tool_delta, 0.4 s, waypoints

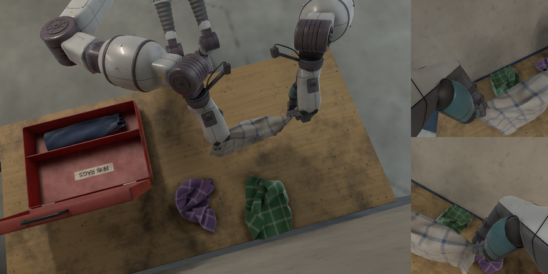R 15 908 283, 12 99 5, 30 1 -96, 0, tips 21 48 154, 29 64 155, 5 58 153. L 241 909 359, -12 99 -4, -29 0 96, 0, tips 20 -49 154, 30 -60 154, 7 -63 154. Base. Camera 2020, -3 96 29, 100 4 0

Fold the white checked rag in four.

R499503501t504534485i499477490m502492496 L501497501t505467485i498520490m500510495 B500500500
